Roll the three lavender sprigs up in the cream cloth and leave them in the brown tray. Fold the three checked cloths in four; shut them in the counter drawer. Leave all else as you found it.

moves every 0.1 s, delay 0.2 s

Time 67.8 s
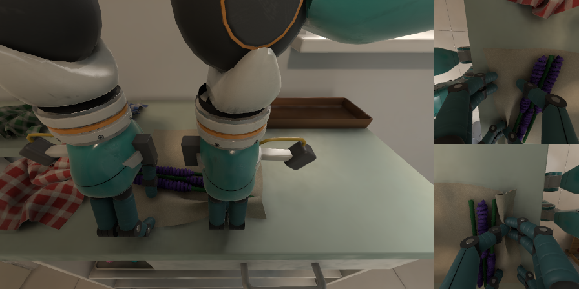C542 R503559281500600502499502400000t500496642i512506645m488507645e577486285 L474558283500600501501499600031t500525645i512477646m488477646e404473282 E500542

L500504500501500500500t500489497i500508498m500508498
Lt500481493i500514496m500514496
Lt500481493i500515496m500515496
L499502501t500490496i500509498m500509498
Lt500499502i500502501m500502501
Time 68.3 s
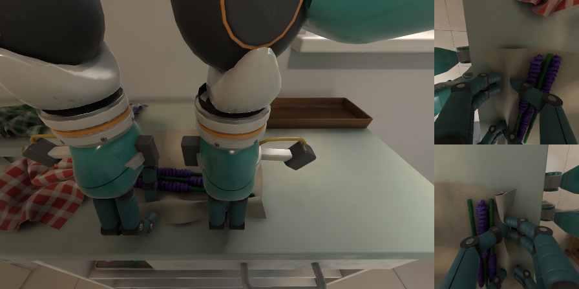C542 R503559281500600501499501400000t500496642i512506645m488507645e577486285 L474559283500600502501498600009t500512641i512486644m488486644e404473282 E500542

Lt500504503
Lt500506503i500497502m500497502
Lt500509504i500493503m500493503
Lt500510504i500491503m500491503
Lt500509503i500490503m500491503
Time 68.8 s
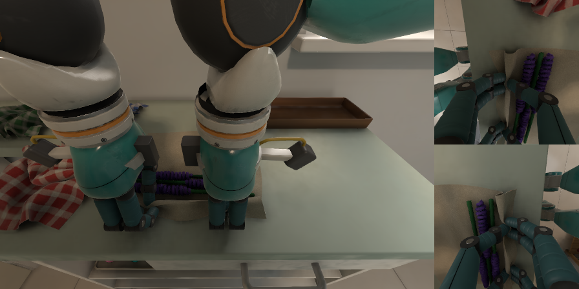C542 R503559281500600502499502400000t500496642i512506645m488507645e577486285 L474559284500600502501498600002t500510642i512491643m488490643e404473282 E500542

Lt500508503i500491503m500492503
Lt500503502i500496502m500496502
Lt500496499i500502500m500501500
Lt500490496i500507498m500506498
Lt500486495i500510497m500509497
